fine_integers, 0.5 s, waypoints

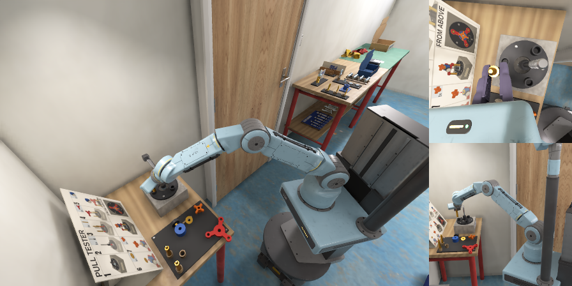R 806 -159 194, 51 -44 -74, -64 -77 1, 15. Base. Camera 625 420 870, -14 -74 -66, -98 20 -2
80625,-15855,19386,25544,-9166,9823,1516,0,0,0

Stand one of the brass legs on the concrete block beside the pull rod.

81472,-17932,17896,24314,-9969,10542,32,2,4,2
